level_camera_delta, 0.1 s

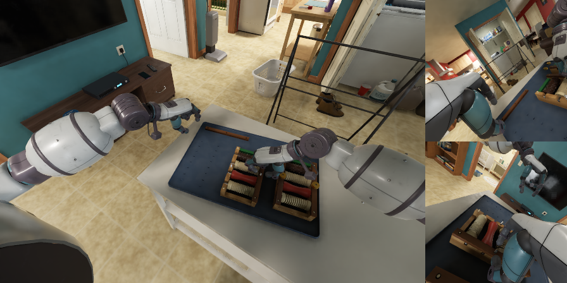R 191 632 377, -3 100 1, -92 -3 38, 15, tips 24 33 134, 26 83 136, 8 54 91. L -86 510 529, 27 92 27, -67 38 -64, 26, tips 21 -26 154, 22 -90 155, 9 -54 93. Camera 1472, 0 76 65, 100 0 0

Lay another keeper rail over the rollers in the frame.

R493469518501500500499t500500500i500499500m500500502 L500500500t500500500i500500500m500500500
